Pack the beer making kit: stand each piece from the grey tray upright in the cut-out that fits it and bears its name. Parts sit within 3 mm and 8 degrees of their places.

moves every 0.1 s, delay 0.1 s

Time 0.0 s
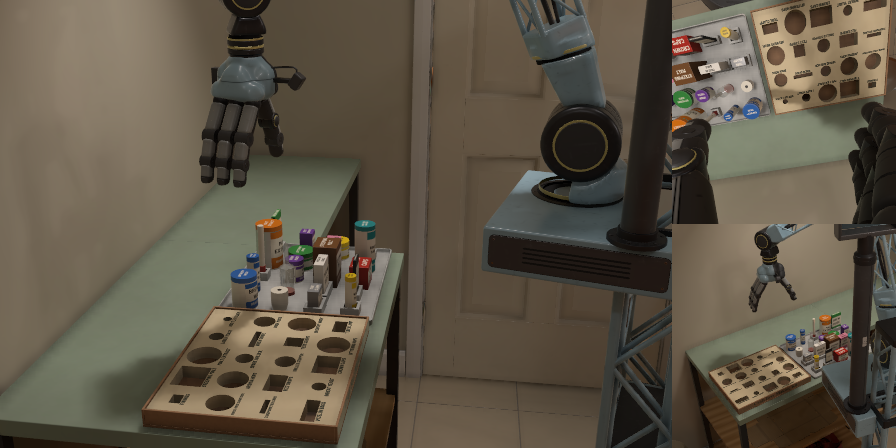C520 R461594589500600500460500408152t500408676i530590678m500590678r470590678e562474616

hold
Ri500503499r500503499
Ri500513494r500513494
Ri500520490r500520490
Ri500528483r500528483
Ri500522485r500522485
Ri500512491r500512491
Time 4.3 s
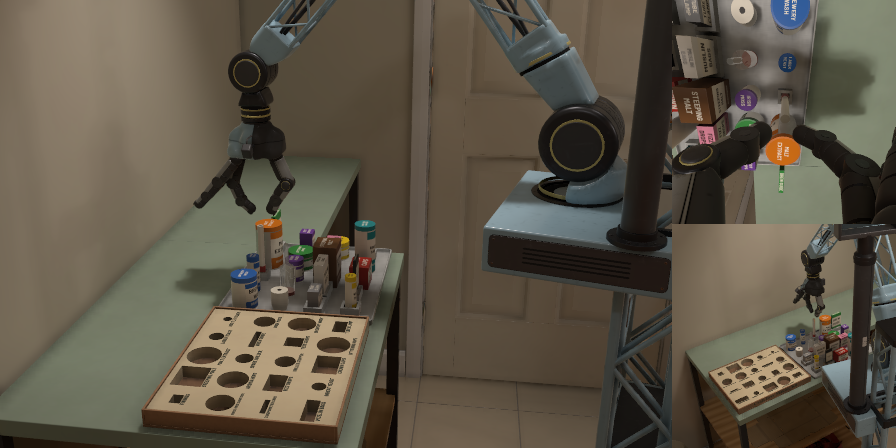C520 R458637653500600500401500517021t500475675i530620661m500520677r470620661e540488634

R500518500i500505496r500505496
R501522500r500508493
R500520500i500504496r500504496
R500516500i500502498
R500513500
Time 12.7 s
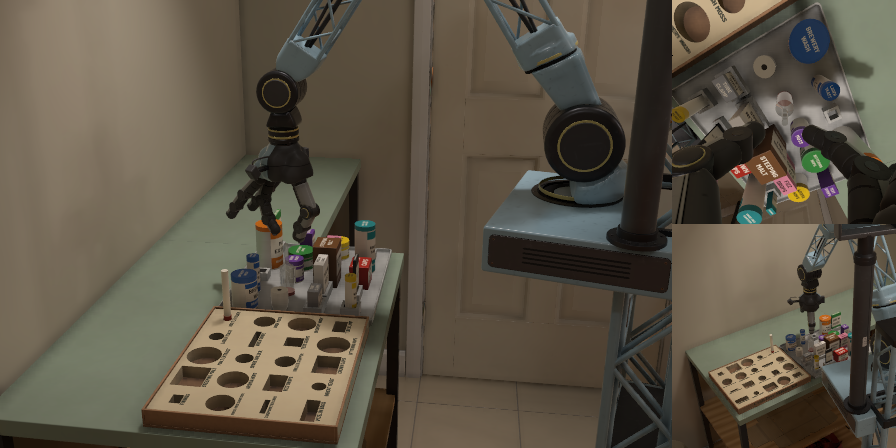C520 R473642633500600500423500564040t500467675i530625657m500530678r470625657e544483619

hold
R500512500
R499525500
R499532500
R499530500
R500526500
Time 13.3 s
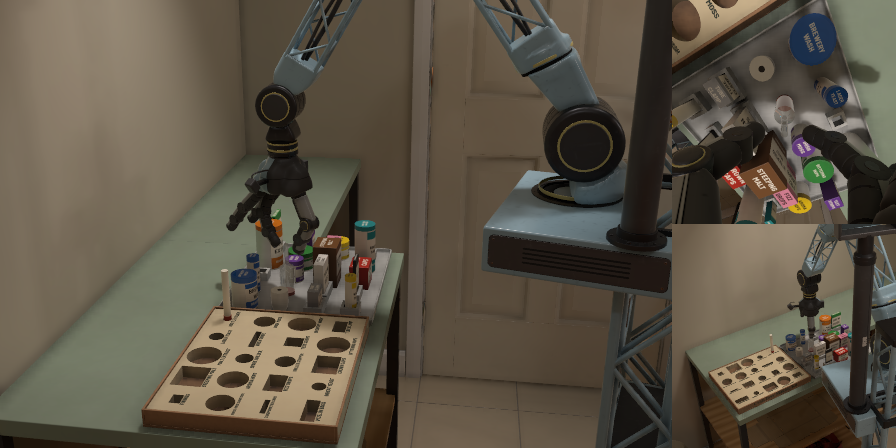C520 R472650633501600500423501564040t500467675i530625657m500530678r470625657e538487620

R500525500
R500521500
R501517500
R501510500
hold
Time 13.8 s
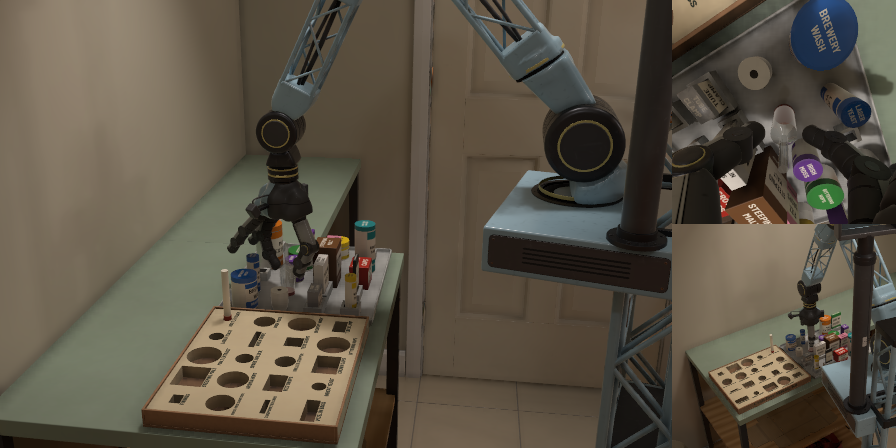C520 R472662633501600500423500564040t500467675i530625657m500530678r470625657e529493622

hold
hold
Rt500502500m500497500
Rt500506500m500494500
Rt500509500m500491500
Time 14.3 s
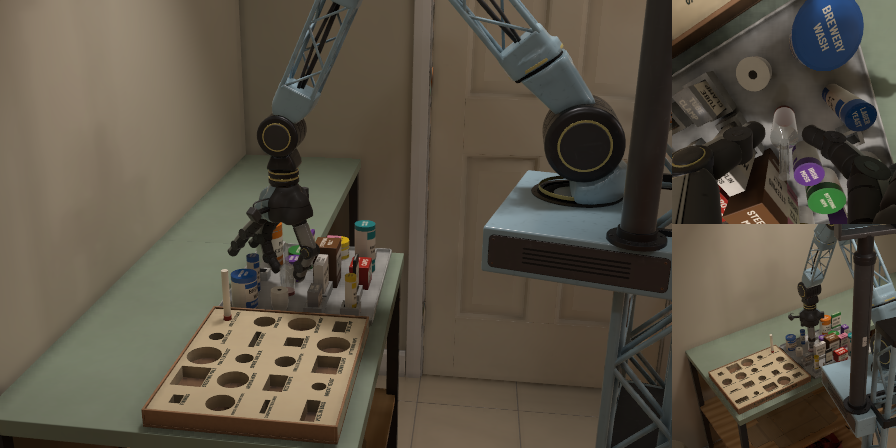C520 R472663633500600500423500564038t500468675i530625657m500529678r470625657e529493622

Rt500501500m500499500
Rt500503500i500498502m500495499r500498501
Rt500505499i500494505m500490497r500495504
Rt500509498i500493506m500486496r500493506
Ri500492506r500492506
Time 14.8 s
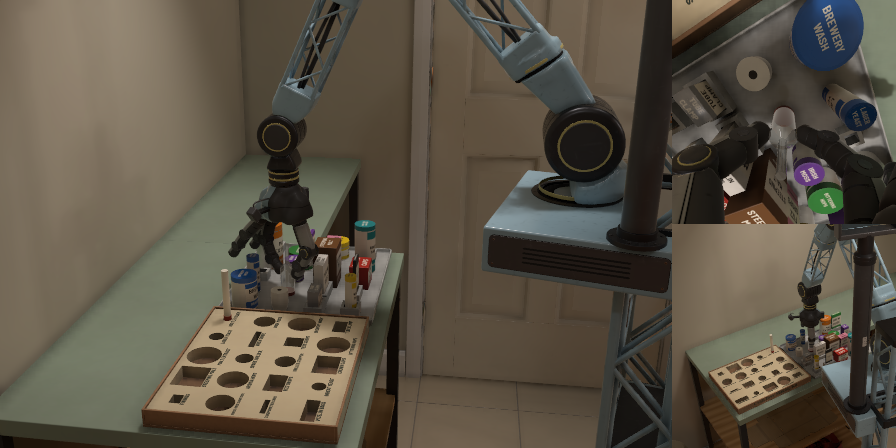C520 R472663633500600500423500564025t500474675i530621660m500522677r470621660e529493622

R500495500t500508498i500492506r500492506
R500487500i500492506r500492506
R500471499i500492505r500492505
R500455498i500492505m500488496r500492505
R498446488i500492505r500492505
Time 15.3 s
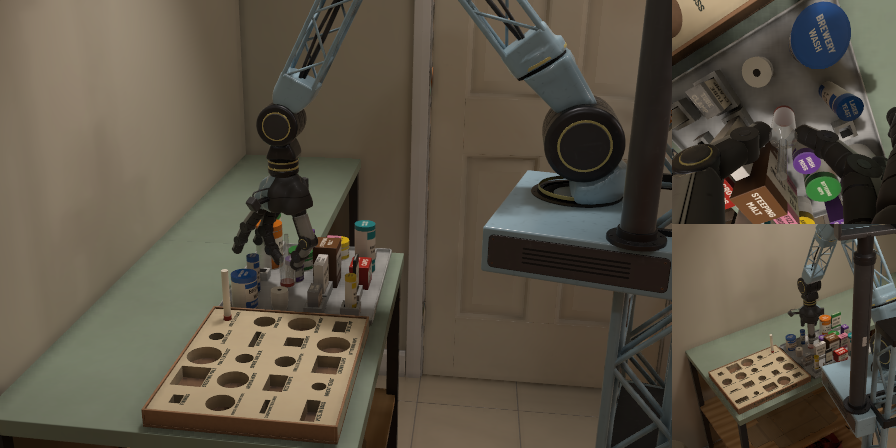C520 R472655633500600500423500564024t500474675i530609669m500522677r470609669e533490621

R495449471i500492505r500492505
R491463454i500492505r500492505
R488479442i500493504r500494503
R487491436
R488498434
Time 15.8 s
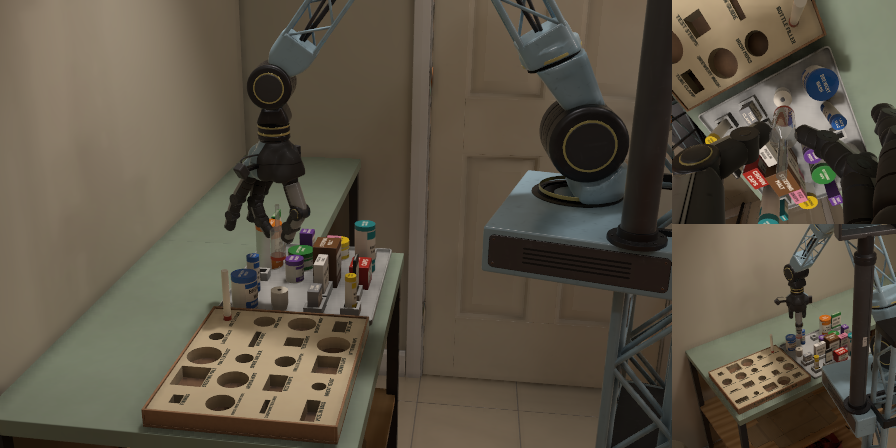C520 R469636614500600500423500564024t500474675i530598675m500522677r470598675e546481611

R488501434i500499500r500498501
R488502434e490507477
R488504434
R488508435i500498500r500499500
R489515438
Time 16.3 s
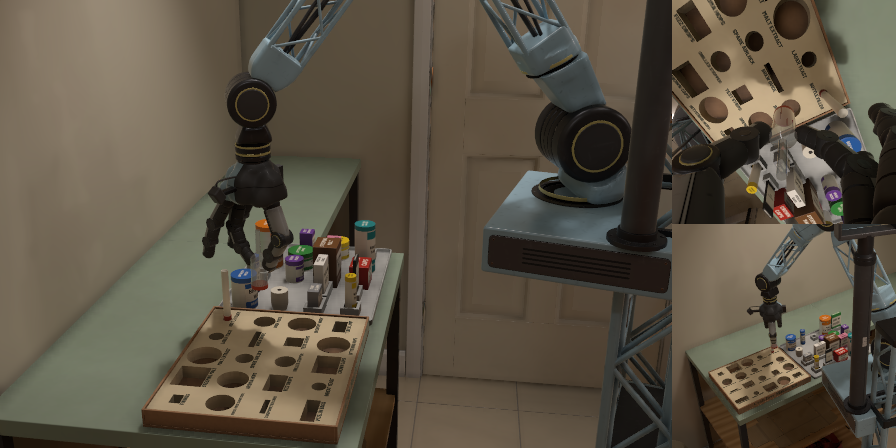C520 R463637584500600501423500564024t500474675i530596676m500522677r470596676e541484598

R490523442
R492530454
R494534469
R497530484
R499521494
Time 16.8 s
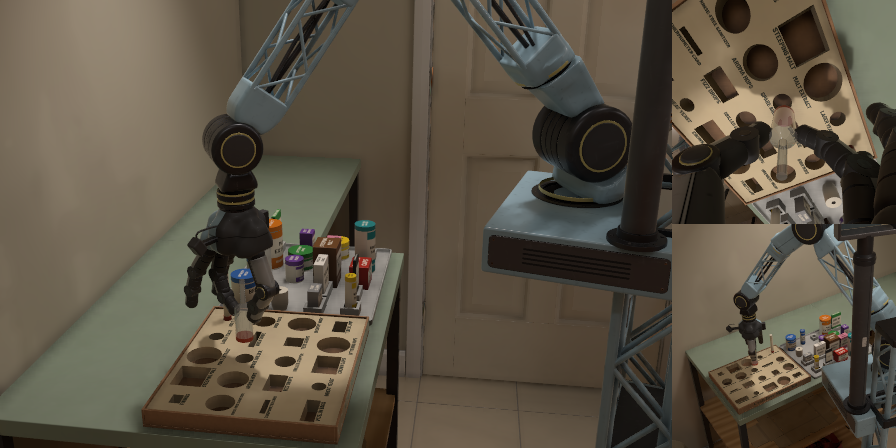C520 R459651558501600501423500564024t500474675i530594676m500522677r470595676e531493584

R500511499
R500505501
hold
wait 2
R500500500
R500501500
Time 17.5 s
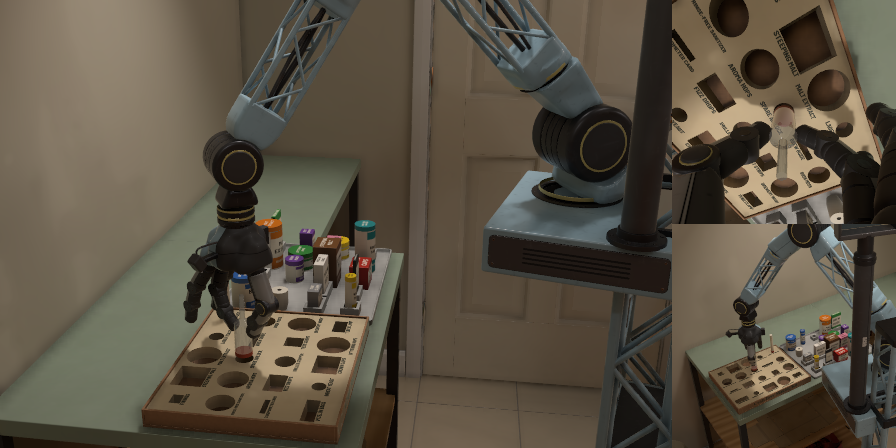C520 R459655557500600500423500564024t500474675i530594676m500522677r470595676e527497583

R500503499
R500504500
R500506501
R500506501
R501506501
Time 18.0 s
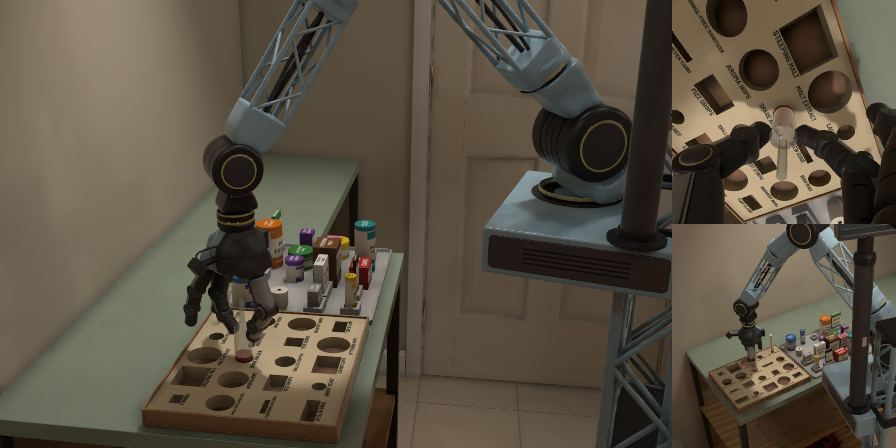C520 R458657557500600500423500564024t500474675i530594676m500522677r470595676e526497582

R500505500
R500506500
R500506500
R500506500
R500505500
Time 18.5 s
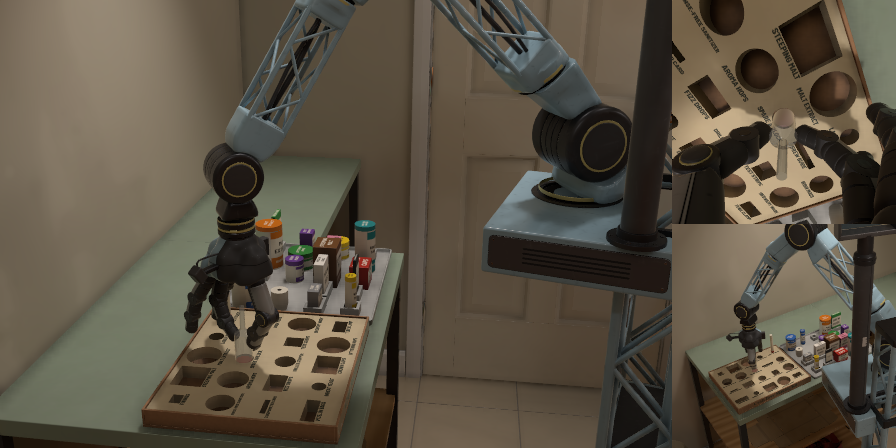C520 R458660557500600500423500564024t500474675i530594676m500522677r470595676e524499582

R500504500
hold
hold
hold
hold
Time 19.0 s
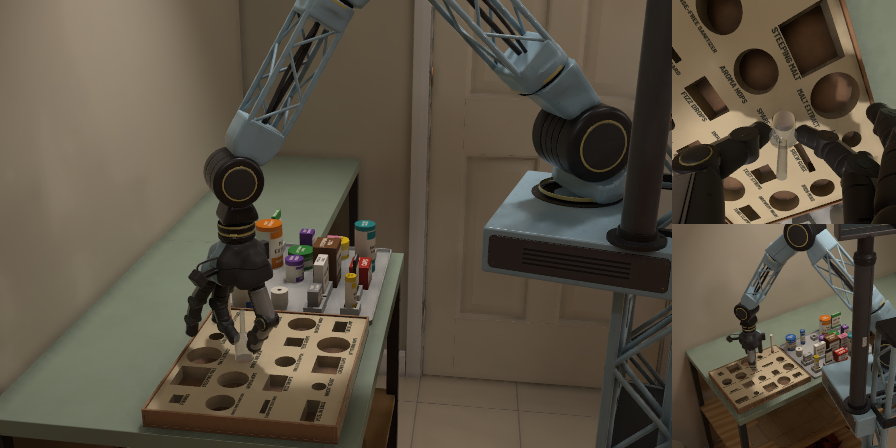C520 R458662557500600500423500564024t500474675i530594676m500522677r470595676e523500581

Rt500507498m500490497r500499500
R500500500t500503499m500496499
R500501500t500499500m500501500r500501500
Rr500501500
R500501500t500499500
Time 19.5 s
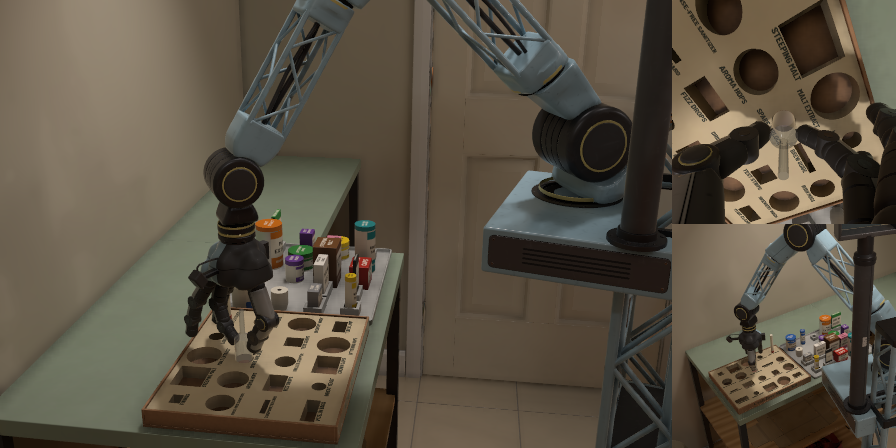C520 R458662557500600500423500564027t500474676i530594676m500524678r470595676e523500581

R500501501t500499500m500500499
Rt500497500i500502499m500502500r500502499
R501498500t500496500m500504500
R501489500
R501479501t500498500i500513494r500513493
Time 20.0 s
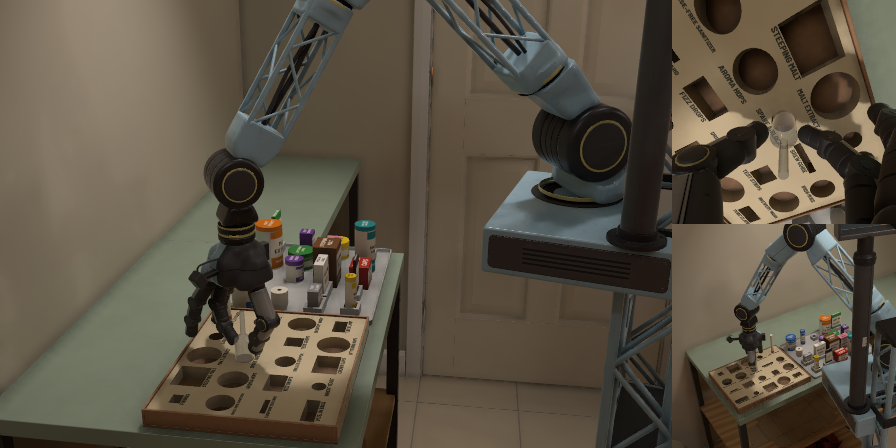C520 R459662557500600500423500564033t500470676i530595675m500526678r470597675e523500581

R503463507500499500500i500516491m500502500r500518489
R506452515500497500500i500520488r500518488
R514454532500493500500i500517488r500515489
R521466547500490500500i500513491r500510492
R524484558500489499500i500507494r500507495
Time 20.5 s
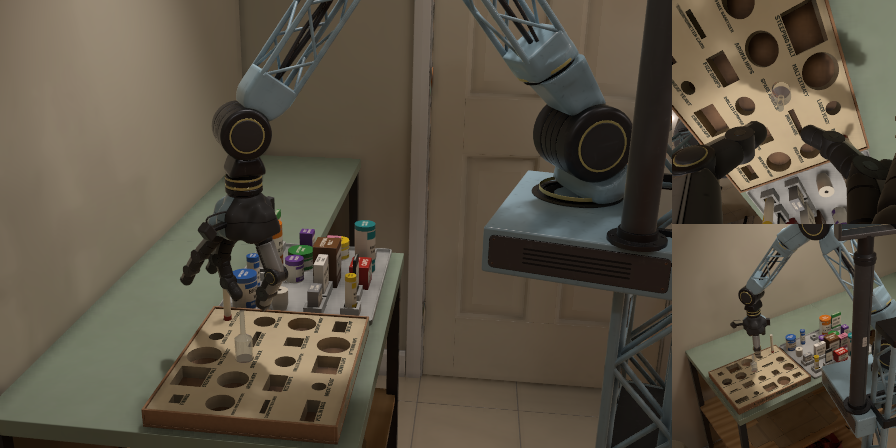C520 R462643565499600500419500559036t500469676i530619662m500529678r470619662e535489588

R526495562500488499500i500504497r500504497
R527506563500487499500r500502498
R527510563500487500500
R527512562501488499500r500503497
R526512562501488500500
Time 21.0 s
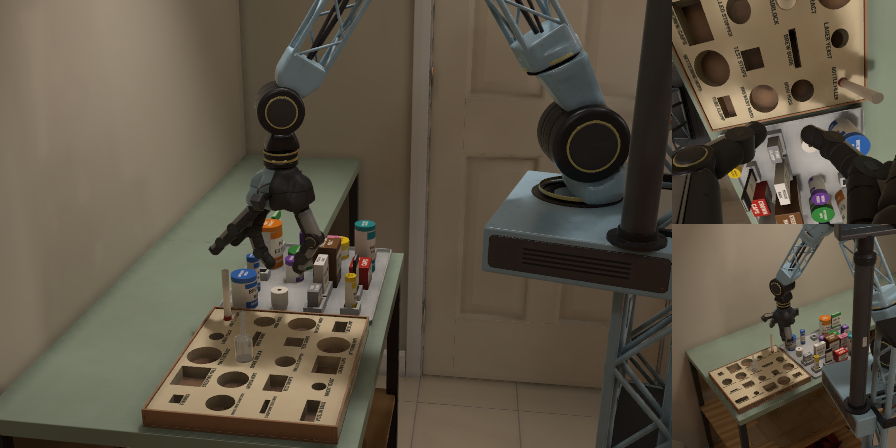C520 R475643596499600499408500540036t500469676i530625657m500529678r470620661e544482605

R525512561500488500500r500505496
R525512559500488500500r500505496
R522510551500490499500r500503497
R518508540501492499500r500501499
R512505527501495500500
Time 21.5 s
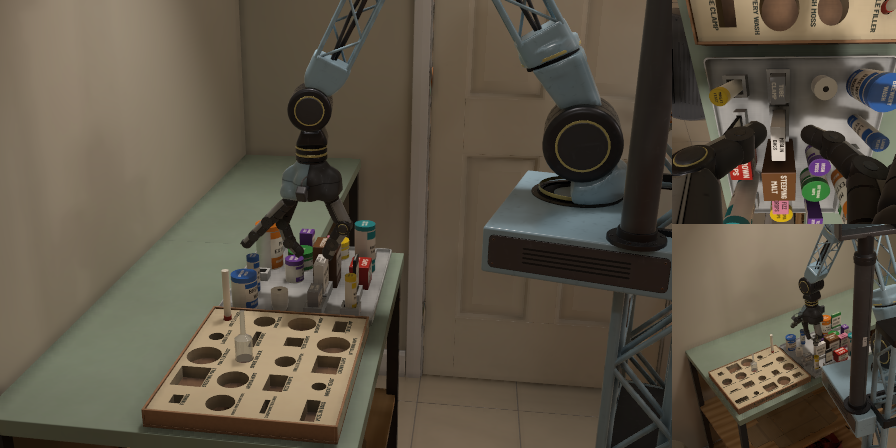C520 R487649624500600499402500521036t500469676i530625657m500529678r470624658e548481620

R508504517501497500500r500502498
R504502508
hold
hold
R500499500500499500500r500503497
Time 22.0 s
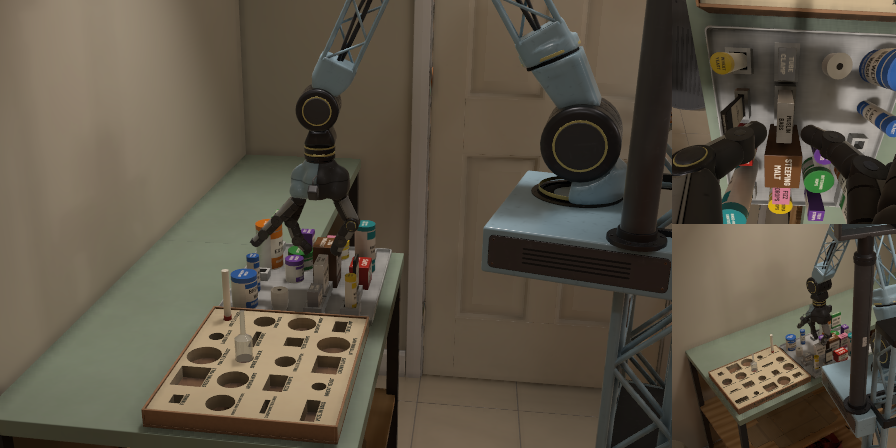C520 R490650630500600500402500517036t500469676i530625657m500529678r470623659e548481625

hold
R500500500500500500500
R500505500t500503500m500498500r500502498
R499513500500499500500t500502500
R500519500t500505499i500497502m500493499r500499500
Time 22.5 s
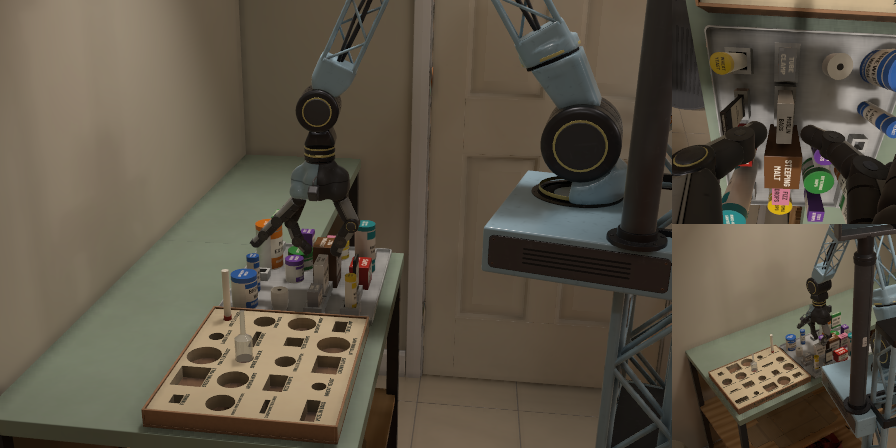C520 R490651630500600500401500517035t500470676i530625657m500528678r470622659e548481625

R500518500t500502500i500500499m500499500r500503497
R501512499i500500499m500498500
R500505500t500505499i500498502m500494499r500503497
R500502500t500500501i500502499m500501501r500505496
Rm500502501
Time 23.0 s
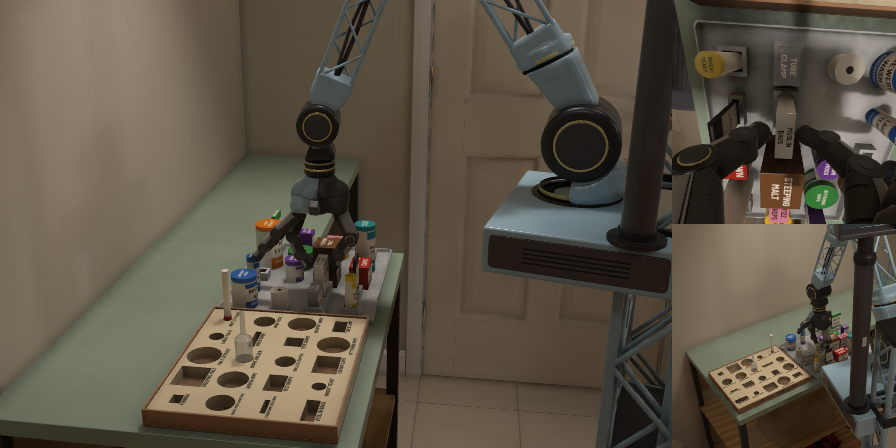C520 R490657630500600500401500516025t500474675i530623658m500522677r470619662e542485626

Rt500498501r500505496
Rt500501500m500499500r500504496
Rt500505500m500494500
Rt500509500m500491500
Rt500505500m500495500r500501499
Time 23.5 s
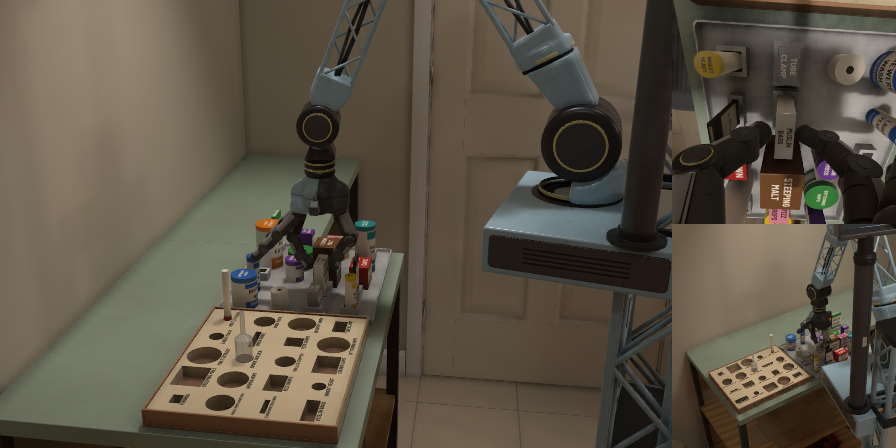C520 R490658630500600500401500516023t500475676i530625657m500522678r470624657e542485626

Rt500505500m500495500
Rt500502499i500499501m500496499r500499501
Rt500505498i500497503m500491497r500495504
Rt500508496i500492506m500486494r500493506
R500498500i500491507r500492506
R500491500t500509497i500492506m500486495r500492506
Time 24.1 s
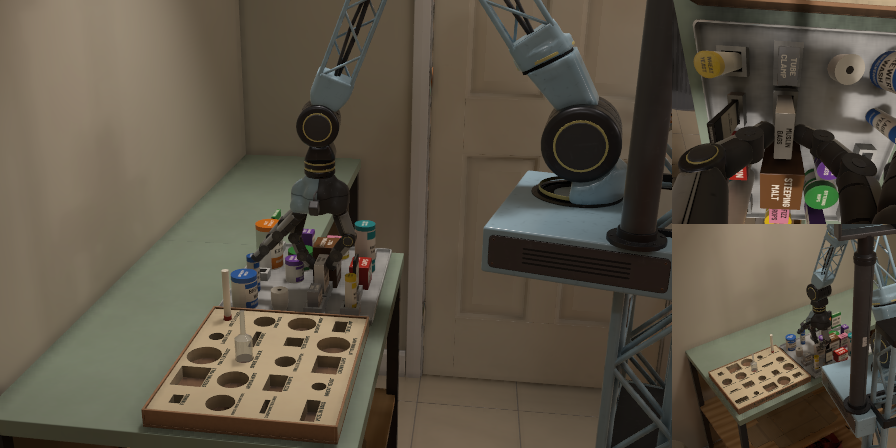C520 R490658630500600500401500516015t500479676i530622660m500518678r470621660e542485626

R500480499i500492506r500492506
R500463496i500492505r500492505
R500450490i500492505r500492505
R499449475i500492505r500492505
R499458458i500492505r500492505
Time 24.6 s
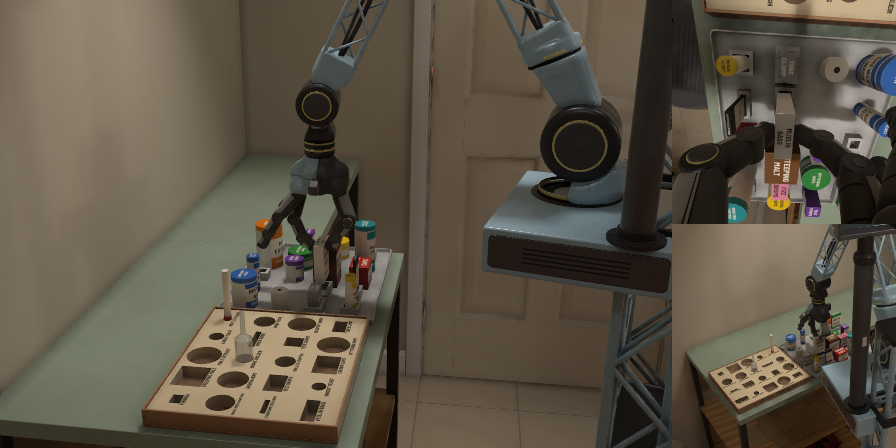C520 R490645628499600500401499516015t500480676i530608669m500518678r470609668e553478623

R498475443i500492505r500492505
R498490436i500493504r500491504
R498502434
R498508434
R499511435
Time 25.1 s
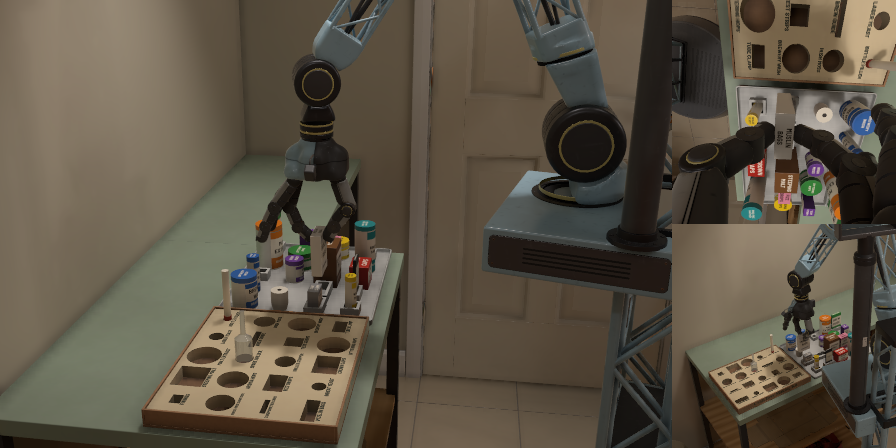C520 R489633602500600501401500516015t500480676i530598675m500518678r470596675e561474611

R499513435
R498513435
R498513435
R498512435499501500500
R499512435
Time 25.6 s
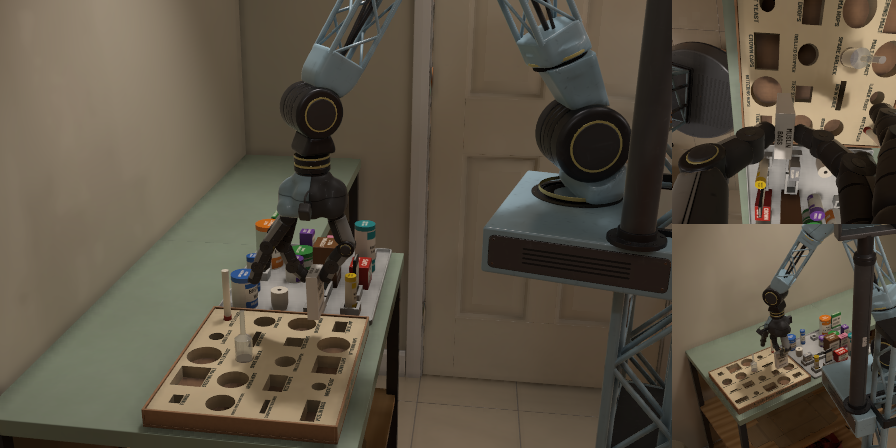C520 R488640569500600501401500516015t500480676i530597676m500518678r470595675e552478598

R499512435e481514470
R498512436e482515469
R498512437e484516467
R499512439e486517466
R500510447e489515470
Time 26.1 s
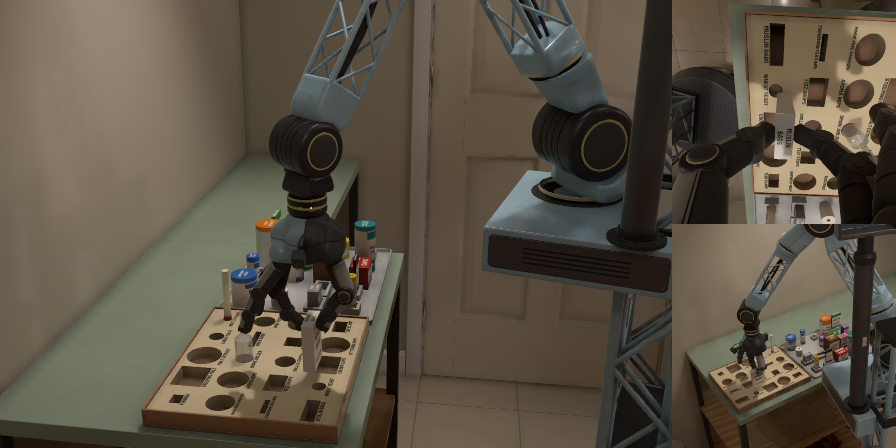C520 R488646537500600500401500517015t500480676i530597676m500518678r470595675e543485581

R499508458e492513476
R499505471e495509484
R500502482e497505491
R500500492e499502496
R500501498e499501499
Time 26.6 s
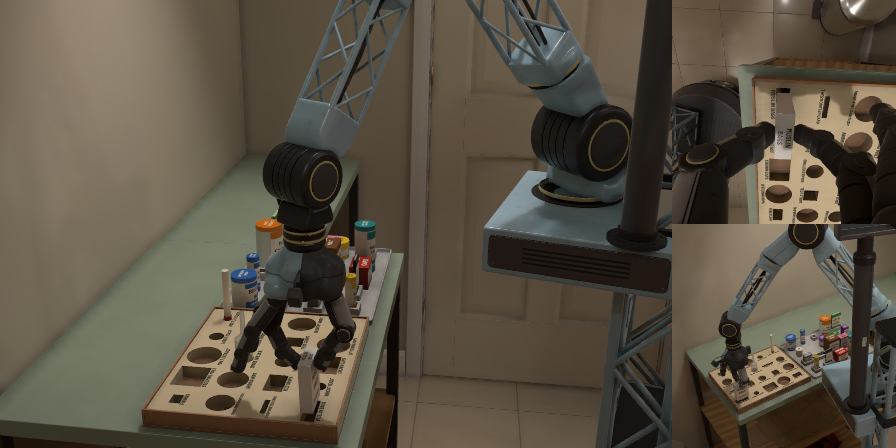C520 R487650517500600500401500517015t500480676i530597676m500518678r470595675e539491570

Re499501500
hold
hold
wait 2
R501500500
R502502500501499501500
